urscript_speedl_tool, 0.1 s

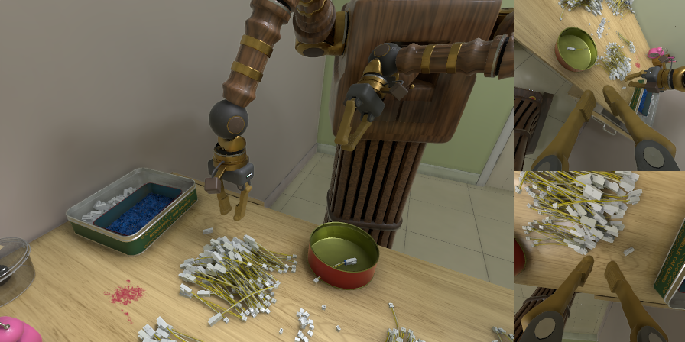R -60 366 460, -3 100 -1, -84 -2 54, 20. L 194 236 535, -46 73 -50, -68 -65 -33, 14. Camera 1204, -1 50 87, 100 1 0

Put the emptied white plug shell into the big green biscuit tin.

speedl(in_tool([0.066, 0.119, 0.057, -0.01, 0.01, 1.19]), a=5) # right
rq_move(203) # right
speedl(in_tool([0.000, 0.000, 0.000, 0.00, 0.00, 0.00]), a=5) # left
rq_move(219) # left
